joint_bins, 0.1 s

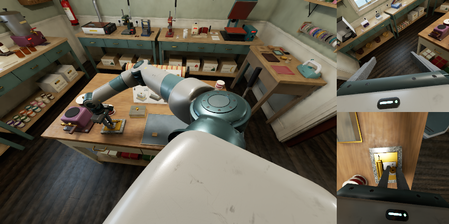R joints 76 30 -103 74 -97 67 -153, 680 -224 68, 0 0 -100, -34 94 0, 22. L joints -23 71 77 142 -96 93 24, 412 507 556, 81 4 -58, -7 -99 -16, 128. Torso joints 930. Base. Head -59 51. Camera 94 -63 769, 32 -54 -78, -86 -51 0

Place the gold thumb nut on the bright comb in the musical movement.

128 127 128 127 128 128 169 25 128 128 128 128 128 128 128 255 128 128 128 128 128 128
